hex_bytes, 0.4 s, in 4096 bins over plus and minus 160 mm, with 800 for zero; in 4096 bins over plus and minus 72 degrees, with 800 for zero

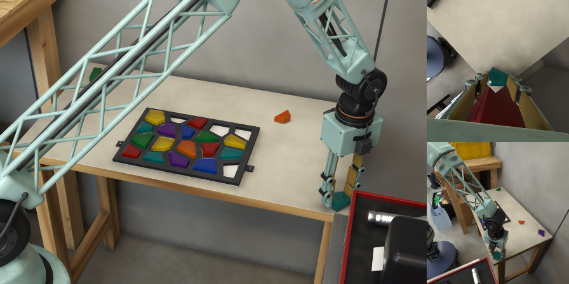R 345 1050 1189, 0 100 0, 89 0 45, 57. Camera 1935, 1 60 80, 100 -2 0

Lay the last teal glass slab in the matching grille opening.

8297F37088017FF7EAC13
